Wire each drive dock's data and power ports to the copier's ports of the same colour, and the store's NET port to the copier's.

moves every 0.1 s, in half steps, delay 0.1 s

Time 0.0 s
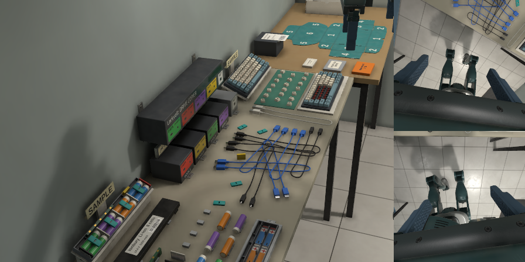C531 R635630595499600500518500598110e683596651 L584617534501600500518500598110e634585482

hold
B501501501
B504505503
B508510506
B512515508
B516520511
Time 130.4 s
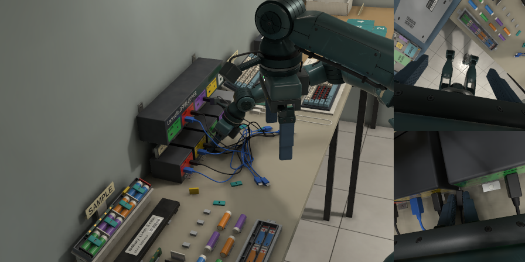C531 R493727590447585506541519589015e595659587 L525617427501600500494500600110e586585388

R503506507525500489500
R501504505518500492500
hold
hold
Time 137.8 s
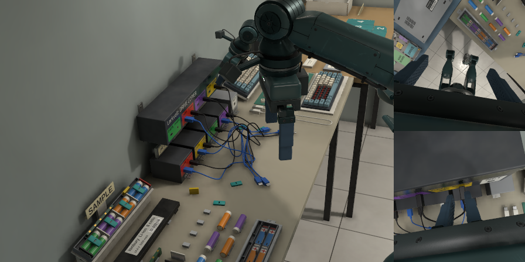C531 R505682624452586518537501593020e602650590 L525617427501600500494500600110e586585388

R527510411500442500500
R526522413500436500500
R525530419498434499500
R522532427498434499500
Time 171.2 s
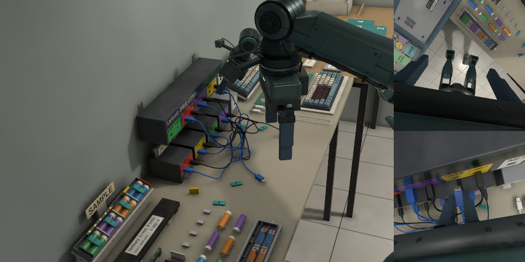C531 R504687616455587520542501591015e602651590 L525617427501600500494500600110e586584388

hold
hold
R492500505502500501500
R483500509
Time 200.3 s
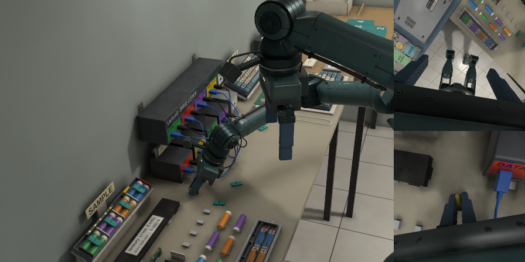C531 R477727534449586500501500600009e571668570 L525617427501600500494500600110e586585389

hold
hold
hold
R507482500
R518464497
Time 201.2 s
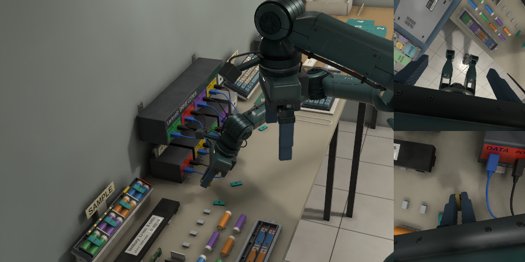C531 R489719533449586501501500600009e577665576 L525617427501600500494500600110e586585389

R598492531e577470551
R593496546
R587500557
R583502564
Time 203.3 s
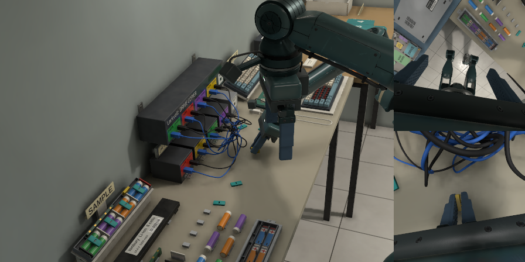C531 R527724578449586500501500600009e623644593 L525617427501600500494500600110e586585388

R483516501
R490514501
R495508501
hold
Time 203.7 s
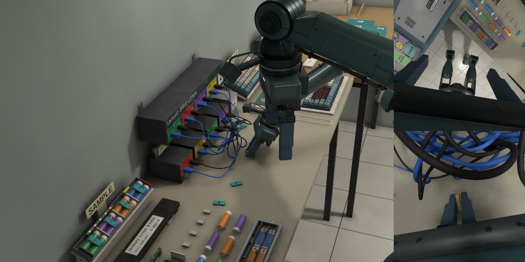C531 R523727578449586500501500600009e618647593 L525617427501600500494500600110e586585388

hold
R500502500
R500502500501500498512
hold
R500502500500500500500
hold
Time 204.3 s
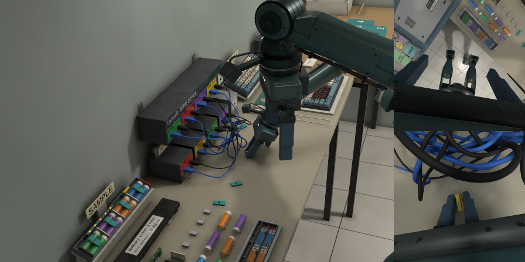C531 R523727578449586501501500600020e618648593 L525617427501600500494500600110e586585388

R502498501
R510486499
R519470500
R526462499
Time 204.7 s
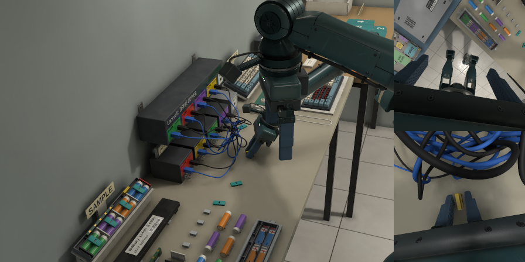C531 R524726578449586500501500600021e619647593 L525617427501600500494500600110e586585388

R526468499
R514482499
hold
hold
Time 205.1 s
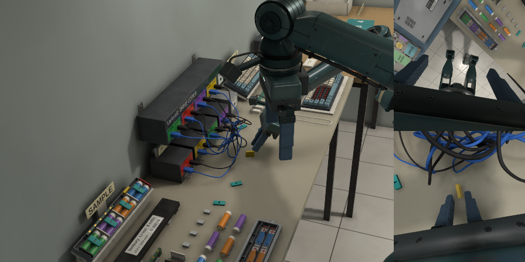C531 R529720578449586501501500600021e624643593 L525617427501600500494500600110e586585388

R500500500
R503498502
R512488512e519498500
R521478527
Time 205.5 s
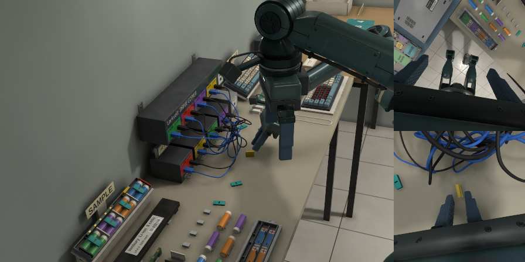C531 R529720578449586500501500600021e625643593 L525617427501600500494500600110e586585388

R531476553
R536480577498502499500
R533488597498508499500
R529494603500514500500
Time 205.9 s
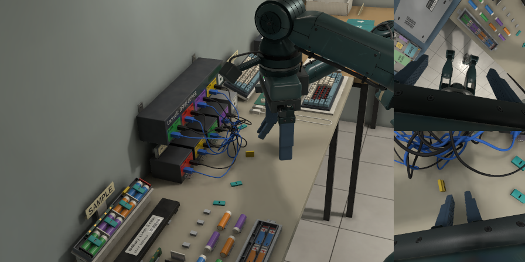C531 R536715591449586501502501600021e632639592 L525617427501600500494500600110e586585388

R528498605500522500500
R529498608500526500500
R528496610500530500500
R526498609502532501500
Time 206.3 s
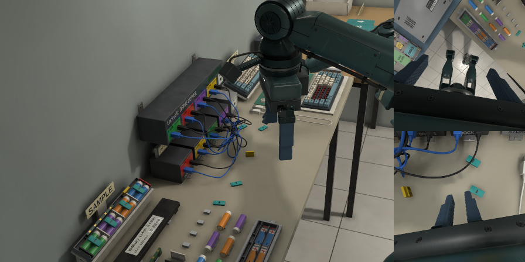C531 R542714614450586508518501598021e636637591 L525617427501600500494500600110e586585388

R514502606501532498500
R499508607501530498500
R481512603500526500500
R471514588500520500500
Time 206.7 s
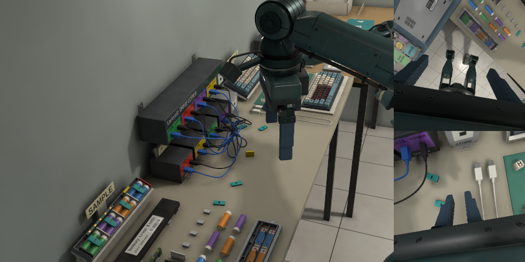C531 R544715636453586519540501592021e633639592 L525617427501600500494500600110e586585388

R473510565502512501500
R482508543503506499500
R489504522
hold
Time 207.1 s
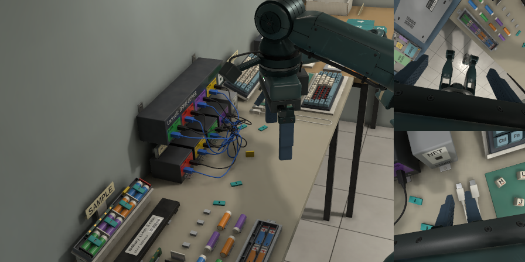C531 R540717649455586523547501588021e622646593 L525617427501600500494500600110e586585388

hold
hold
R496516502500498500500
R493534503
R492538502500498500500
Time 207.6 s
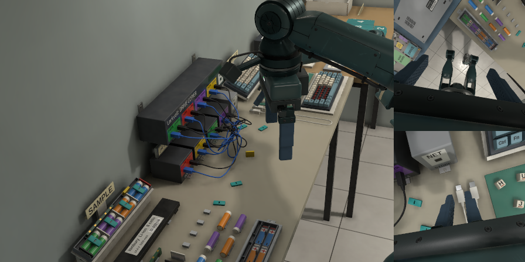C531 R539718649455586523547501588021e620647593 L525617427501600500494500600110e586585388

R495530501
R500526500
R500524500
R500516500
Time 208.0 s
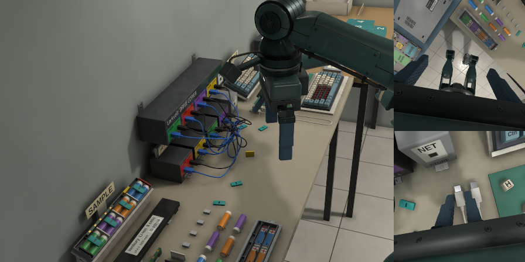C531 R538725649455586523546501589021e617649593 L525617427501600500494500600110e586585388

hold
hold
R500500500500500500479
hold
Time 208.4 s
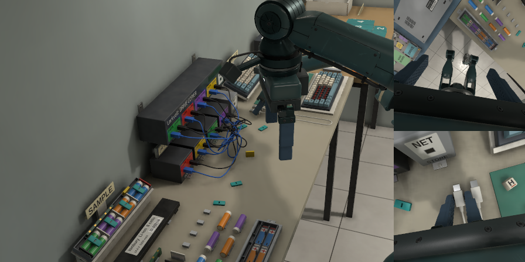C531 R538727649455586523546501589021e616650592 L525617427501600500494500600110e586585388

hold
hold
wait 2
R497480498
R489462498500498500500
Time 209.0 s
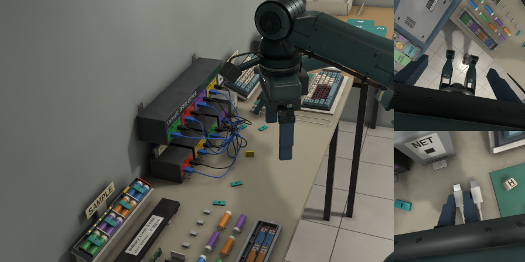C531 R538727649455586523546501589015e616650592 L525617427501600500494500600110e586585388

R471458494502494501500
R452466490501492503500
R448480494499494502500
R460494502
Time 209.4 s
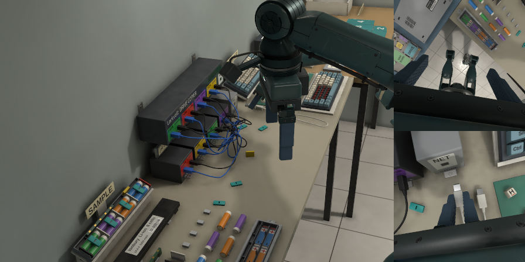C531 R532720648453586521543501590015e615650592 L525617427501600500494500600110e586585388

R477500503
hold
hold
hold
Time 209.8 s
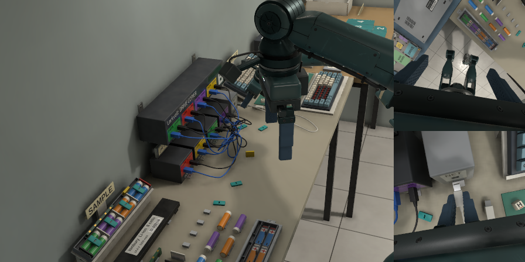C531 R527719648453586521542501591015e610652592 L525617427501600500494500600110e586585388

R492502505
R483502509501498498500
R479502508
R480500509502500501500
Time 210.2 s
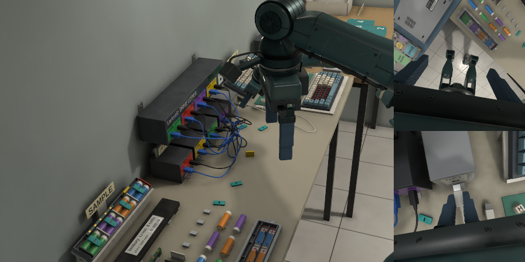C531 R525719649453586520541501591015e607653591 L525617427501600500494500600110e586585388

R482500508
R483500509502500504500
R486500508
hold
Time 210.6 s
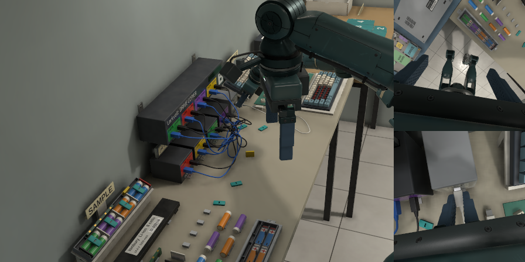C531 R522719651453586521541500591015e602656590 L525617427500600500494500600110e586585388

hold
R487500506502502504500
R484500507
R480500509503502507500
R478500510
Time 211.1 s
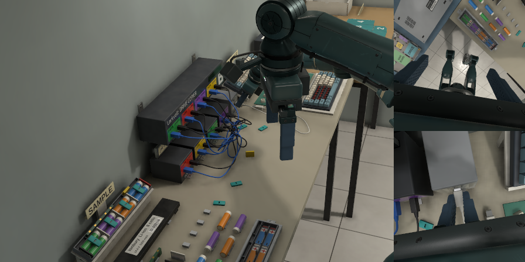C531 R522719651453586521541500591015e601656589 L526617427500600501494499600110e586585388

hold
hold
hold
R493500503502500504500
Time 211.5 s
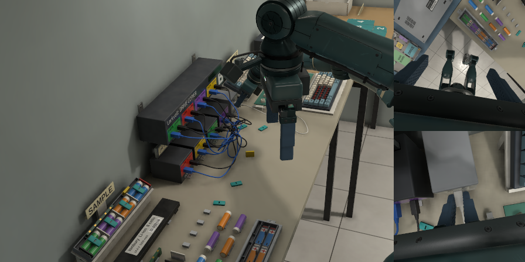C531 R521719651453586521541500591015e600657589 L526617427500600501494499600110e586585388

R502500501500502500500
R503500499
R503500499500500500500
hold
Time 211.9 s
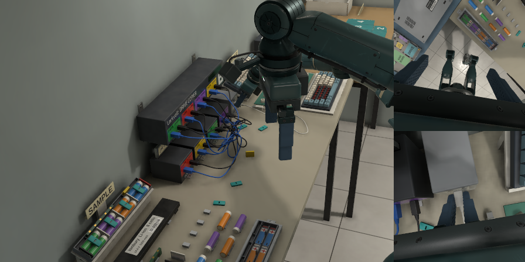C531 R521719651453586521542500591015e601656590 L525617427501600500494500600110e586585388

hold
R503500499501500498510
R503500499501500498509
R503498499500500500500
R500500500
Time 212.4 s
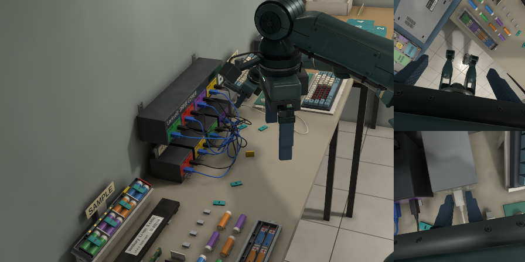C531 R522719651454586522542500591024e602656590 L525617427501600500494500600110e586585388

R500498500
R501490498
R503478499
R503474499
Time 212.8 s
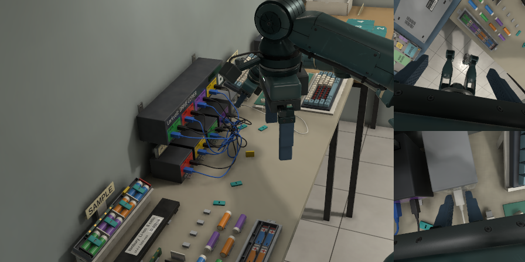C531 R522718651453586521542500591024e602655590 L525617427501600500494500600110e586585388

R505478499
R515488502
R532496510
R550500514
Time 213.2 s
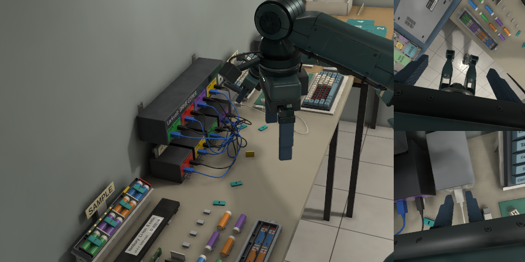C531 R523714651453586521542500591024e605653591 L525617427501600500494500600110e586585388

R567502517498498499500
R571506517
R565510516
R547516512
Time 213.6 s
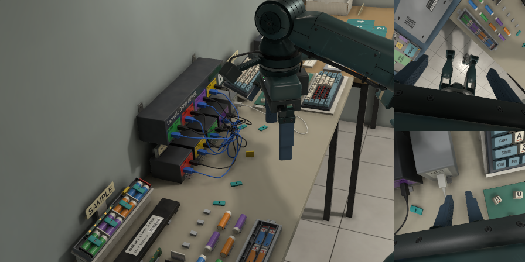C531 R536715654453586521541500591024e615649592 L525617427501600500494500600110e586585388

R526518506
R511514502
R504506500
hold
